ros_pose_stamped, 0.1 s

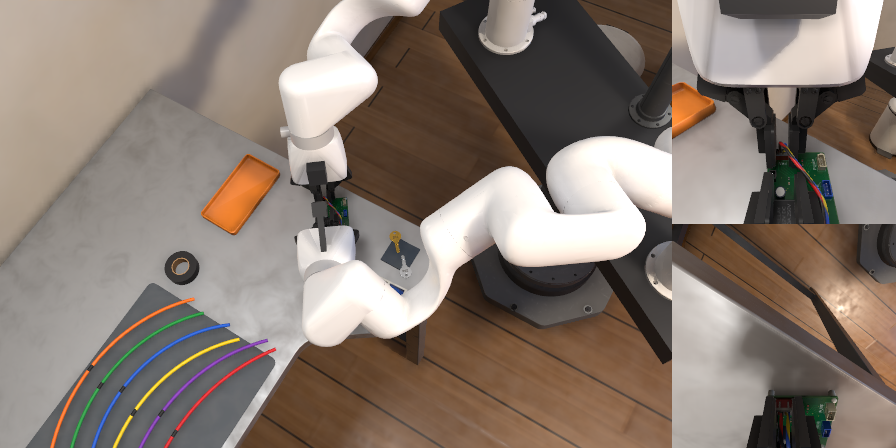R 622 -59 38, 9 24 -97, -94 34 0, 11. L 641 -2 32, -30 -83 -47, -94 34 0, 14. Camera 720 509 1123, -8 -42 -91, -91 40 -10
right_pose: {position: {x: 0.6223, y: -0.0587, z: 0.0384}, orientation: {x: -0.570, y: 0.812, z: 0.075, w: 0.106}}
right_gripper: {position: 0.0112}
left_pose: {position: {x: 0.6409, y: -0.0025, z: 0.0324}, orientation: {x: 0.492, y: -0.701, z: 0.296, w: 0.423}}
left_gripper: {position: 0.0143}

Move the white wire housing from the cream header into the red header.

right_gripper: {position: 0.0000}
left_pose: {position: {x: 0.6419, y: -0.0024, z: 0.0319}, orientation: {x: 0.495, y: -0.699, z: 0.298, w: 0.422}}
left_gripper: {position: 0.0245}
